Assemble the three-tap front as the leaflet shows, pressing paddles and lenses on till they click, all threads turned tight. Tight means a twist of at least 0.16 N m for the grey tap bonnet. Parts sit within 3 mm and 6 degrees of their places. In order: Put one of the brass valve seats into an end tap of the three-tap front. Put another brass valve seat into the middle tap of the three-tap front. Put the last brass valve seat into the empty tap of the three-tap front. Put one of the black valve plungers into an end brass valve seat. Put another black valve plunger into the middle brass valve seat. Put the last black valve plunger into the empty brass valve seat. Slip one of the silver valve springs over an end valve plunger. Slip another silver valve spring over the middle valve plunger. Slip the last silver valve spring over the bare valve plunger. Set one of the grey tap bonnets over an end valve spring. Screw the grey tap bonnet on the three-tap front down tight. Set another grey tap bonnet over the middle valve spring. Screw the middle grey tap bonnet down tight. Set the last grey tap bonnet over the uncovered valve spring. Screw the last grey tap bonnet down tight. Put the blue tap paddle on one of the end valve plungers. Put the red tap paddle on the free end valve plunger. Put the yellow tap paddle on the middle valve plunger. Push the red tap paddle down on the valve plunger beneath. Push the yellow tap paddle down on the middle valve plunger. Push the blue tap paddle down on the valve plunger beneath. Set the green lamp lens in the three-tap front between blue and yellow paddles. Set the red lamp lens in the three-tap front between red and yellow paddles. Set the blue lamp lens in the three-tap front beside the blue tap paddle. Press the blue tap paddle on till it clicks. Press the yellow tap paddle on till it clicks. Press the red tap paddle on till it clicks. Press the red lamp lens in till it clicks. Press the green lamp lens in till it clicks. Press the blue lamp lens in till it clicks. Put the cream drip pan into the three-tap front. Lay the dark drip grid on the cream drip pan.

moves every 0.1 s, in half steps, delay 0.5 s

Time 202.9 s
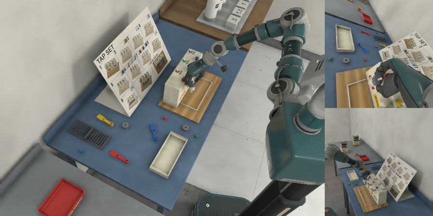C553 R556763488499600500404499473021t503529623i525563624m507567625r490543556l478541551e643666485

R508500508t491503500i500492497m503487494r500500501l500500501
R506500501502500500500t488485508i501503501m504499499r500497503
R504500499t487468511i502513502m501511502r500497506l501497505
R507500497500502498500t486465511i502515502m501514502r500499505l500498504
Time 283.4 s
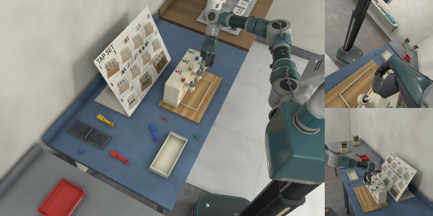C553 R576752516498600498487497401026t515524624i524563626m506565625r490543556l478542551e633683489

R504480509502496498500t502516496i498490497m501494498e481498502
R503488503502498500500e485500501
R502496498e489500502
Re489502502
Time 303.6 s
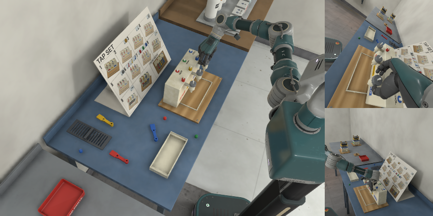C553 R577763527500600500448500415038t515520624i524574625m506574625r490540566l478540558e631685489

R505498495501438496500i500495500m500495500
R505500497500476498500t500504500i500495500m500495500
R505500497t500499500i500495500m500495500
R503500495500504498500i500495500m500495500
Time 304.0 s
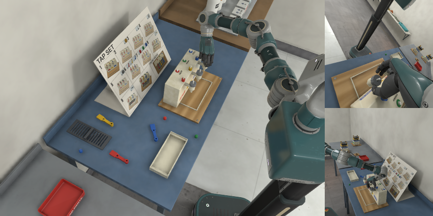C553 R577763527499600500529500404038t515520624i524573625m506574625r490540566l479539560e613687490

R503498495500508498500i500495500m500495500
R503498495502524500500i500495500m500495500
R501500496502562500500i500495500m501500500
R501500496502596500500t501507499i499497499m500497499r500500499
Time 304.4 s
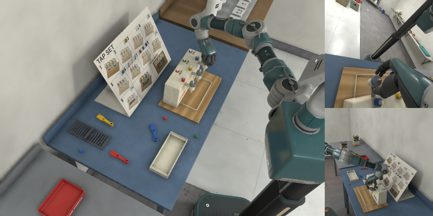C553 R577763528500600500554500416031t515522624i524568625m506569625r490540566l479539560e611687490

R500500498500612500500t502516497i499495498m499494497r500500497l500500498
R500500498500618502500t502523494i498491496m499489495
R501500496502620502500i498490496r500500497l501500497
R501500496502622502500t502521495i498488496m500488495r500500497
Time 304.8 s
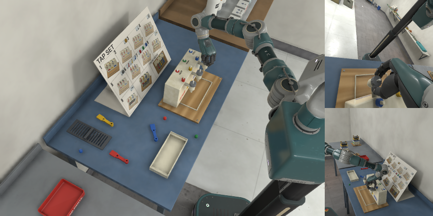C553 R577762527500600501542500409029t515520624i524563626m506564626r490540566l479539560e611687490

R500500498500622500500r500500497l501501497e618488478
R500500498500620500500r500500497
R502502498502620502500
R502502498502610502500i498489497r500500497l500500498
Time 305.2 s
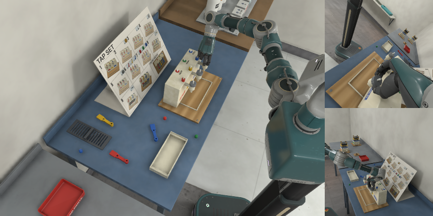C553 R577763527501600500453501412025t515524624i524563625m506565625r490540563l479539557e629685489

R502500498502586502500
R504500499502564500500
R504502499502554500500m499487495r499501499l500501498
R504502499500550498500t502518496i498489497m499488496l500501499e477448501
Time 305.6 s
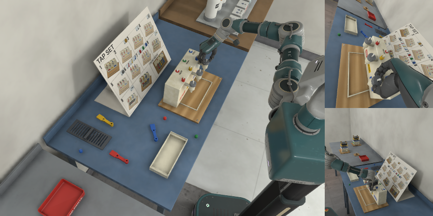C553 R576763527501600499402501480025t515524624i524563625m507565625r491540560l479540554e651680483

R505500497500538500500t501508498i499495498m500495498
R503500497502520500500t499500500i500500499m501500500r501499501l500499501
R503500497502504500500t499499500i500501500m500501500
R503500497500496500500t500498500i500501500m500501500
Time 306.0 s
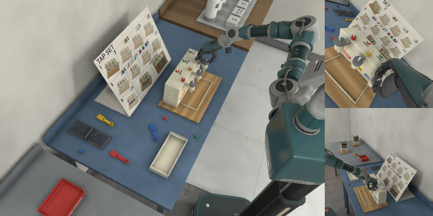C553 R576762528500600500405500532025t515524624i524563626m507565625r491540558l479540552e654669481

R503500497500490500500t500498500i500501500m500502499
R501500496500486498500t500496500i499503500m500503500
R501500496502470498500i499509499m500507499r499500502l500500502
R501500494500452500500t500499500i499509499r499501505l500500505
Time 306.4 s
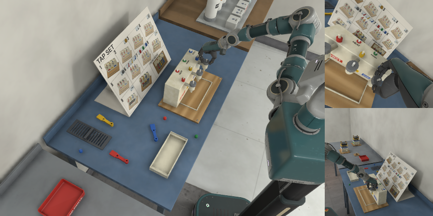C553 R576762528499600500412500548028t515523624i524565626m507567626r491540558l479540553e651662481

R499498494500442502500t500501500m500503499r499500505
R495498493500436500500i500501500m500502500r500500503l500500504
R497500495500418498500i500498500r500500502
R499500496500398500500r500500502
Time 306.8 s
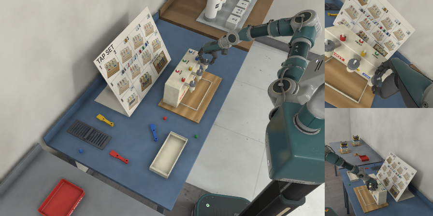C553 R577763528500600500407500537036t515519624i524570626m507571626r491539559l479540553e655668480

R499498496500388500500l501500501
R501496496500384500500r500501501
R501496494500384500500r500501501
R503496495500384498500
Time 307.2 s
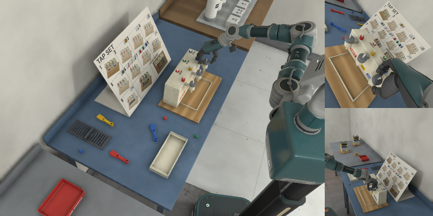C553 R577763527501600500401500489039t515520624i523575625m507574625r490539564l478539558e654681482

R505498495500384498500
R505500495500384498500
R505500495501384496500
R507500495501388496500t500502500m500499500
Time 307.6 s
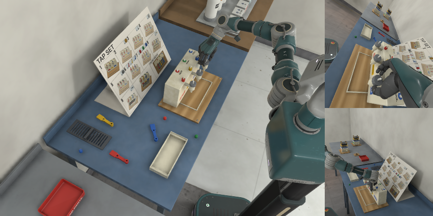C553 R577763527500600500433500426039t515520624i523574625m507574625r490540565l479539559e640685487

R507500497501422496500t500504500i500497500m500496500
R505500497500464498500t500504500
Rt500499500i500496500m500496500
R503500495500500498500i500497501m500496501
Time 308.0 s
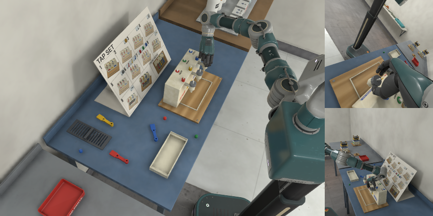C553 R577763527499600501521501402039t515520624i523574625m507574625r490540566l479539559e614687490

R503500495500506498500i500497501m500496501
R503500495500514500500i500496500m500496500
R501498494500546500500i500494500m500494500
R503498495502584500500i500494500m500494500
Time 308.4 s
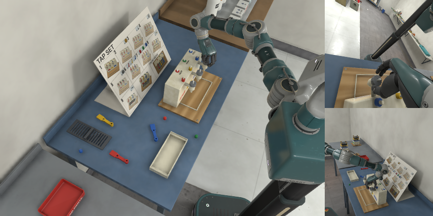C553 R577763528500600500554500416034t515522624i523571625m507570625r490540566l479539559e611687490

R503500497502608500500i500495500m500498500
R502500498502618502500t500505499i500498499m499497498
R500500498500620502500t501513498i500496498m499493497r500500498l500500498
R498498498500622502500t502520496i499492497m499488495r500500497
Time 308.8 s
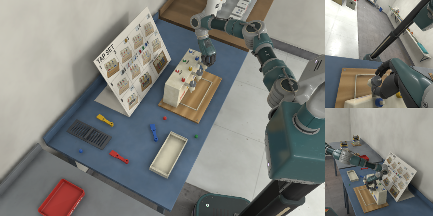C553 R577763527501600500541500409031t515520624i523566626m507565625r490540566l479539559e611687490

R498498500500622500500t502521495i498491497m499486494l500500497
R498498500502620500500t502521495i498490497m499485494r500500497
R500498500502618500500r500500497l501501498e606488467
R502500500502616502500t501520495r500500497l501501498
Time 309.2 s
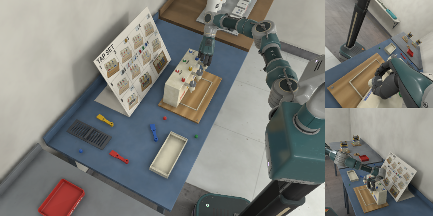C553 R577763527501600500461500408028t515521624i524563625m506565626r490540566l479539559e626686490

R502498500502596502500r500500497l500501498
R504498501502572500500
R504500501502558500500r500501497l500500498
R506498501502552500500
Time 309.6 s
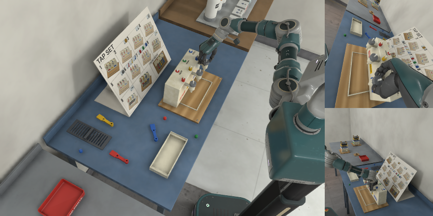C553 R576763527502600499405501470025t516523624i523562625m505565626r490540562l479540556e649681484

R506498501502546498500t500520495l500501498e475446501
R504498499502526498500
R504498499502508500500r499501499l500501499
hold
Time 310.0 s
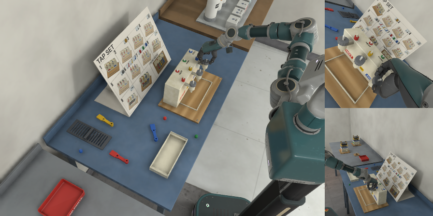C553 R576763527500600499404500527025t516523624i524562625m505565626r490540559l479541554e655672481

hold
R506498499502502498500t500513497i499493498m500490496
R506498499502504498500t500503499i500498499m500498499
R506498499502500498500t500499500i500501500m500501500
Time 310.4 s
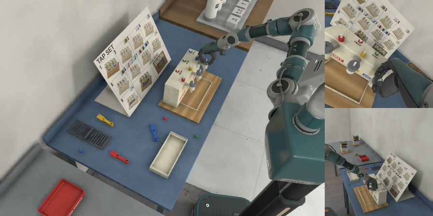C553 R576763527500600499411500546025t515523624i524562625m505565626r490541557l478542552e652664481

R504498499500494500500t500498500i500501500m500501500
R504498499500490500500t500498500i499501500m500501500
R504498499502482500500t499498500i499502500m500502500
R505498497502466498500t499495500i499508500m500508499r500500502l500499501
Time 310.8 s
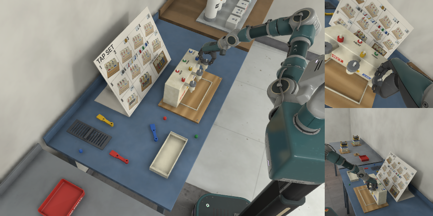C553 R576763528499600499412500547025t516523624i524562625m505565626r490542556l478542552e651664481

R503498497500448498500t499498500i499509499r501497503l501497503
R499498496500440500500t500501500i499507499m501504499r500499506l500499503
R495498493500430502500t500502500i500502500r500499504l501498503
R497500493500410500500i501499500r500499503l500499505
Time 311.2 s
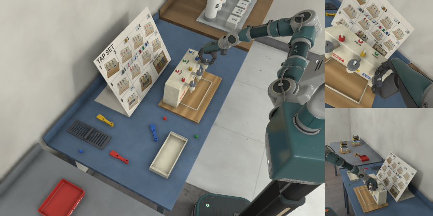C553 R576763528499600499409500542032t516521624i524567626m505568626r490542556l478542552e654667481

R499500494500394500500r500500502
R499498496500386500500i500499500r500500502l500501503
R501496496500384500500r500500502l501501501
R501496496500384498500r500500502l501500501
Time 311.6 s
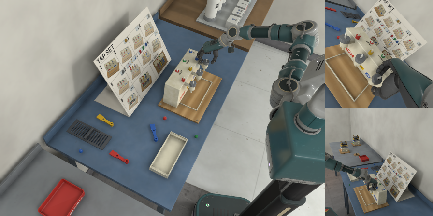C553 R577763528500600499400500501040t515520624i523575625m506574625r490540562l478540555e657680481

R501498494500384498500
R503498495500384498500r500501501
R505498495500384498500
R507500495500384498500
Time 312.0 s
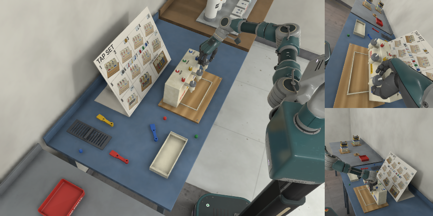C553 R577763527500600500423500437039t515520624i524574625m506574625r490540564l478539559e644686486

R507500495500396498500t500504500i500497500m500496500
R505500497501434496500t500505500i500496500m500495500
R505500497501472496500t499500500i500496500m500495500
R503500497500494498500t499499500i500496500m500495500
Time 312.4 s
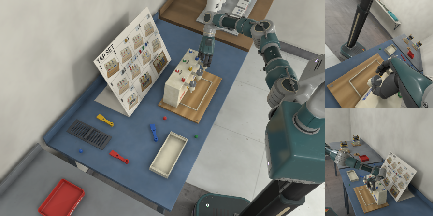C553 R577763527499600500506500400039t515520624i524574625m506574625r490540566l479539560e616686490

R503498495500504500500i500496500m500495500
R503498495502508500500i500496500m500495500
R503500497502522500500i500496500m500495500
R501500496500558500500i500496500m500500499
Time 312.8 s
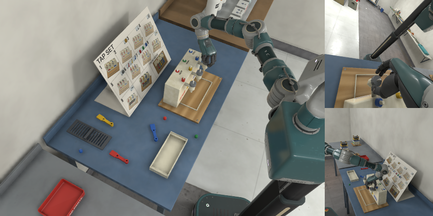C553 R577763527500600500554500416033t516521625i523570625m506569625r490540566l479539560e610687490

R501500496500592500500i500496500m500500499
R501498496502612500500t500503500i500499500m500498499
R501498496502618500500t501512498i499496498m499493498r500500499l500500499
R501498496500620502500t502519496i499493498m499489497r500500497l500500497
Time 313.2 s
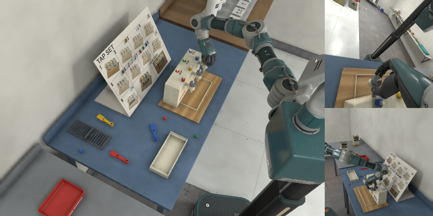C553 R578763527500600500548500412031t515519625i523565625m507565626r490540566l479539560e611687490

R499498496500620502500t502522494i498490496m499487495l501500497
R498498498502620502500i498490497r500500497
R500500498502620500500i498490497m500486495r500500497l501501497
R500500500500618500500e598490467
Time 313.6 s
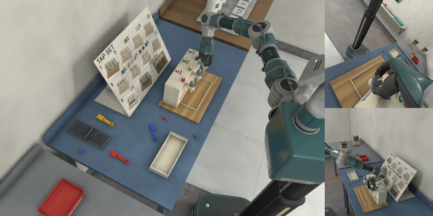C553 R577763527501600501475501403028t515522624i524563625m506566625r490540566l479539560e623686490

R500500500502608502500r500500497l500500498
R502500500502586502500r500500497l500500498
R504500501502564500500
R504500501502552498500
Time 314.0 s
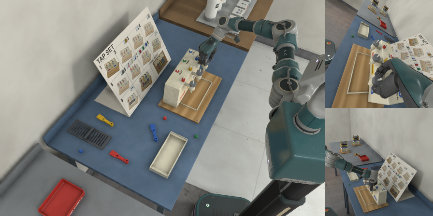C553 R577763527501600500410501457025t515524624i524563625m506565626r490540562l479539556e646681486

R504500501502550498500t501519495m499485494r499501498l500501498
R504500501500542500500e475454502
R504500499500522500500
Rt500520495r500502499l500501499
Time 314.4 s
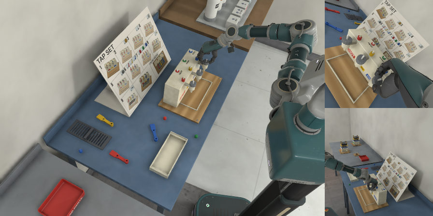C553 R576763527500600499402500521025t515524624i524563625m507565626r491540558l479540553e656674481

hold
hold
R504500499502500498500t500511498i499495499m500492497
R504500499502502498500t500501500i500499500m500499500r500499500
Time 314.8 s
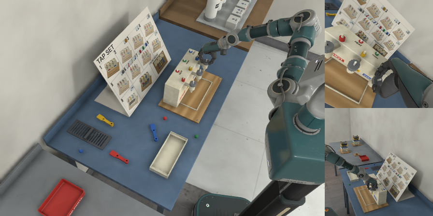C553 R576763528499600499412500547025t516524624i524563625m506565626r490541557l479541551e652665481

R505500497502500498500t500499500i500501500m500501500
R505500497500494498500t500499500i500501500m500501500
R504500499500488498500t500498499i499502499m500501499
R505502497500482498500i499502499m500502499
R505502497500464498500t500495500i499508500m500508499r500500503l500499503
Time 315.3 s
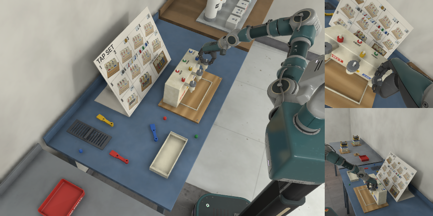C553 R576763528499600499412499547025t516524624i524563625m506565626r490542556l478542551e652664481

R501500494500446500500t499498501i500508500r500499503
R499500494500438500500t499500501i500507500m500504500r500499507l501498506
R495500493500428500500i500502500
R497498493500408500500i500499500r500499503l500500503
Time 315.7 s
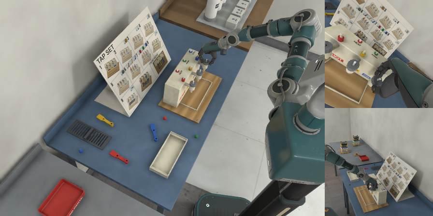C553 R576763528499600499410500544031t516521624i524567625m506568626r490541556l478542551e654667481

R497498493500394500500i500498500m500499500r500500502l500500502
R499498496500388500500r500500502l500500502
R501496496500388500500i500499500
R501496496500388500500r500500502
